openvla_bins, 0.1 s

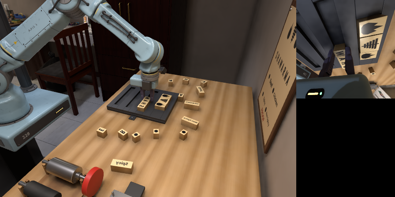R 10 -3 770, 4 84 54, 92 18 -34, 27. Base. Camera 449, -1 -84 -54

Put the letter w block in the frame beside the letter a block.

128 128 128 128 128 128 60 128 128 128
